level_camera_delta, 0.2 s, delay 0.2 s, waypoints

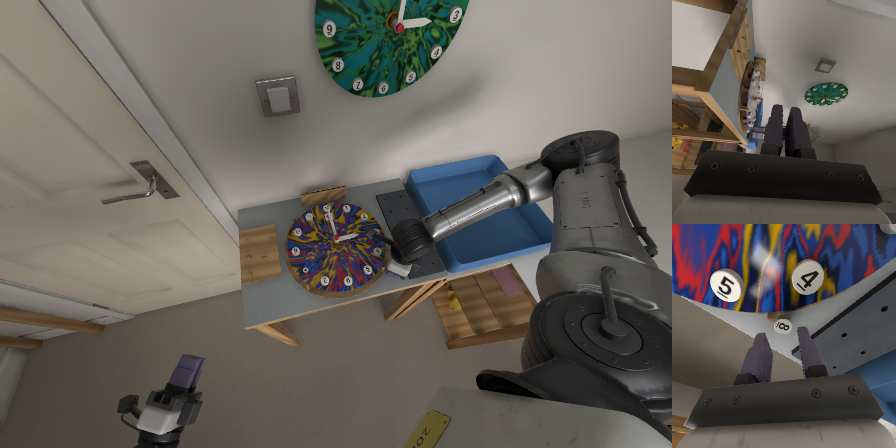R 168 653 242, 0 100 -1, 42 1 91, 34. L -296 575 8, 21 -2 98, 0 -100 -2, 8. Base. Head -43 59. Camera 692, 0 86 51, 100 0 0

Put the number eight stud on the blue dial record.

R500524500500500500500 L500500499500500500501 B499500500 E500500
